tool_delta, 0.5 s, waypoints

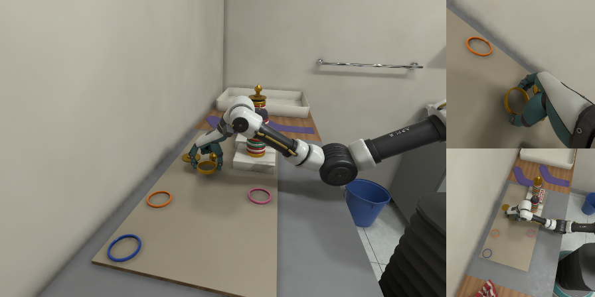R -48 394 649, 0 100 0, -97 0 22, 64, tips 15 6 124, 24 85 125, 6 85 125, -10 42 59, -22 41 53. Base. Camera 438, 1 45 89, 100 -2 0

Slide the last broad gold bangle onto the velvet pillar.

R481485349500500491486t500507500i499497500m500497500r500500500l501500500 B500500500
